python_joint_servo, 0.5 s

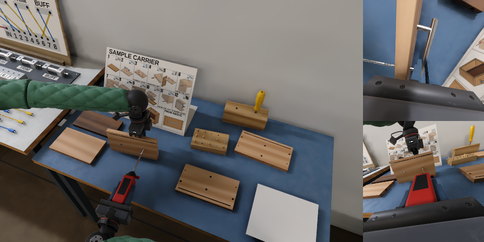R joints 37 20 -100 120 -54 -96 -93, 502 125 64, 99 11 -6, 12 -99 1, 42. L joints 72 44 -92 106 75 -79 161, 717 172 63, -3 -1 -100, 99 13 -3, 11. Torso joints 755. Base. Camera 181 -216 931, 60 24 -76, 37 -93 0
right.servo_j([0.651, 0.348, -1.745, 2.087, -0.946, -1.684, -1.616])
right.gripper.move(0.042)
left.servo_j([1.264, 0.774, -1.613, 1.850, 1.311, -1.387, 2.802])
left.gripper.move(0.011)
torso.move(0.755)
base.move(0.000, 0.000, 0.000)

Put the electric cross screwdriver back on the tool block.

right.servo_j([0.654, 0.348, -1.742, 2.086, -0.944, -1.681, -1.616])
right.gripper.move(0.032)
left.servo_j([1.265, 0.774, -1.613, 1.850, 1.313, -1.388, 2.801])
left.gripper.move(0.000)
base.move(0.000, 0.000, -0.001)
